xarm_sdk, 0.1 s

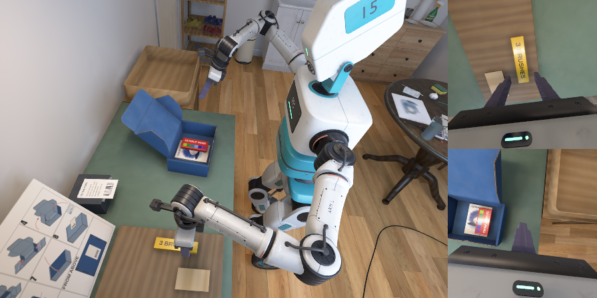R 495 -186 172, 35 -1 -94, -1 -100 0, 0. L 447 434 69, 0 -1 -100, 0 -100 1, 64. Base. Camera 398 709 826, -3 -67 -74, -99 -8 11
right.set_servo_cartesian([495.1, -186.2, 172.2, 179.8, -20.3, -0.6])
right.set_gripper_position(0)
left.set_servo_cartesian([446.9, 434.0, 69.3, 179.6, 0.0, 0.2])
left.set_gripper_position(426)
base.move(0.0, 0.0, 0.0)

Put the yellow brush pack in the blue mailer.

right.set_servo_cartesian([495.7, -186.3, 171.7, 179.8, -20.3, -0.6])
left.set_servo_cartesian([473.9, 433.7, 60.1, 179.7, 0.0, 0.2])
